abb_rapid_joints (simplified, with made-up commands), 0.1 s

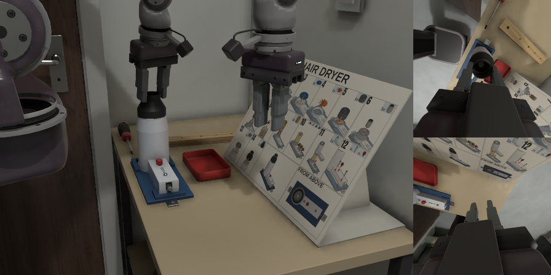R joints 4 25 20 96 0 39 -18, 464 -220 202, 0 0 -100, 24 -97 0, 24. L joints -21 18 28 100 -17 39 129, 405 102 191, 0 20 -98, 100 6 1, 41. Torso joints 739. Base. Camera -19 -718 429, 54 77 -35, 82 -57 0
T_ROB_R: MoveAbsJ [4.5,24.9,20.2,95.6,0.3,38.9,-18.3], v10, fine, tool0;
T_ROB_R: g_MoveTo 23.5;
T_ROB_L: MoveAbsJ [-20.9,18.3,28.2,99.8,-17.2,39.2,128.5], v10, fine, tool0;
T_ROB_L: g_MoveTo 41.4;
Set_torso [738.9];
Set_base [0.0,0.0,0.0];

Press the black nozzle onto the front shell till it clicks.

T_ROB_R: MoveAbsJ [4.4,25.3,20.1,95.3,0.3,39.1,-18.3], v20, fine, tool0;
T_ROB_L: MoveAbsJ [-20.8,19.6,28.9,99.2,-17.6,38.1,129.0], v60, fine, tool0;
T_ROB_L: g_MoveTo 31.4;
Set_base [0.0,-0.1,0.0];
